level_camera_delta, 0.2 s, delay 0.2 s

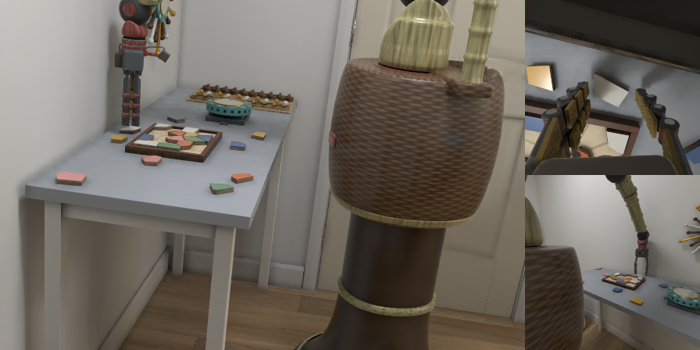R -311 411 1701, 0 100 0, -15 0 99, 63. Base. Camera 457, 3 30 95, 99 -10 0

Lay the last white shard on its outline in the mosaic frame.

R500518501500500500500 B500500500
